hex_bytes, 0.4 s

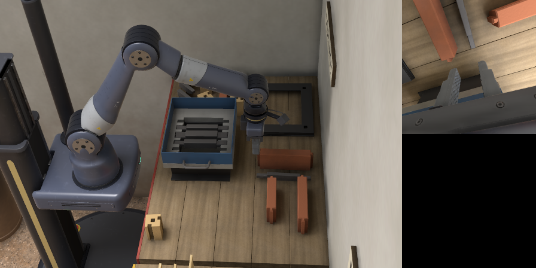R 62 1329 1306, 0 100 0, -14 0 -99, 31. Base. Camera 1465, -6 69 72, 100 8 0

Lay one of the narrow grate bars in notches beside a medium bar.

9E8876A587FD803813B7C800800800
